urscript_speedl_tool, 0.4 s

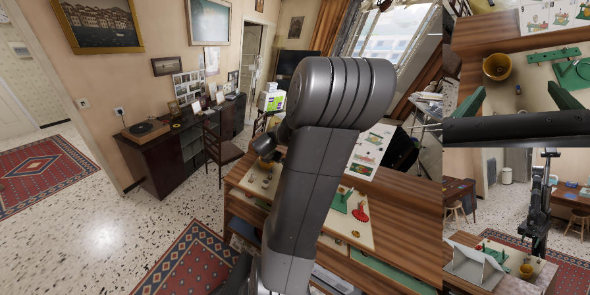R 263 488 608, 45 71 54, 77 0 -63, 110. Base. Camera 687, 0 57 82, 100 0 0

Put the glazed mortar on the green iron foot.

speedl(in_tool([0.007, -0.101, 0.211, 0.00, 0.02, -0.02]), a=5)
rq_move(0)
set_base([0.000, 0.000, 0.000])
